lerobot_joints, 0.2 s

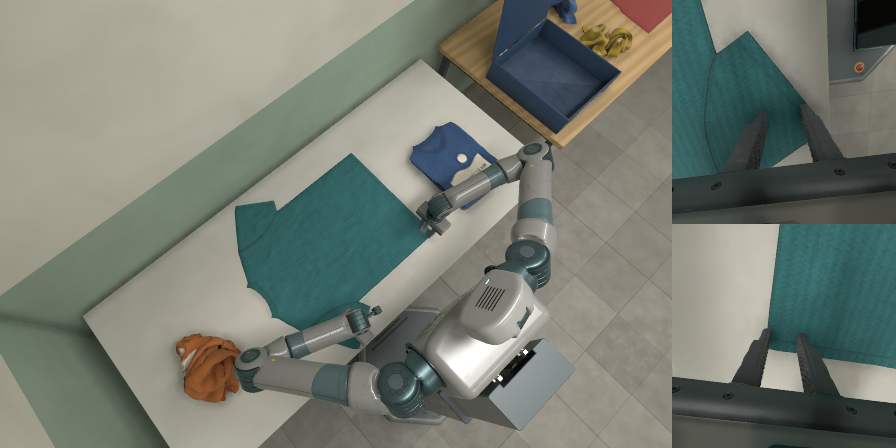R joints 59 61 -98 129 55 -74 -17, 382 -301 818, 0 0 -100, 100 2 0, 37. L joints 63 41 -117 142 42 -82 21, 279 182 819, 0 0 -100, -100 -2 0, 46. Torso joints 804. Base. Camera 192 337 2425, 26 -22 -94, -66 -75 -1
{"right_j1.pos": 58.6, "right_j2.pos": 60.9, "right_j3.pos": -98.0, "right_j4.pos": 129.0, "right_j5.pos": 54.6, "right_j6.pos": -73.8, "right_j7.pos": -16.6, "right_grip.pos": 29, "left_j1.pos": 62.7, "left_j2.pos": 41.3, "left_j3.pos": -116.6, "left_j4.pos": 142.0, "left_j5.pos": 41.8, "left_j6.pos": -82.1, "left_j7.pos": 20.5, "left_grip.pos": 36, "t1.pos": 804.0, "forward.pos": 0.0, "left.pos": 0.0, "turn_left.pos": 0.0}

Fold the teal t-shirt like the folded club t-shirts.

{"right_j1.pos": 58.2, "right_j2.pos": 60.7, "right_j3.pos": -98.1, "right_j4.pos": 128.5, "right_j5.pos": 54.2, "right_j6.pos": -73.5, "right_j7.pos": -16.6, "right_grip.pos": 29, "left_j1.pos": 62.3, "left_j2.pos": 41.4, "left_j3.pos": -116.7, "left_j4.pos": 141.4, "left_j5.pos": 41.3, "left_j6.pos": -81.6, "left_j7.pos": 20.2, "left_grip.pos": 36, "t1.pos": 804.0, "forward.pos": 0.0, "left.pos": 0.0, "turn_left.pos": 0.0}
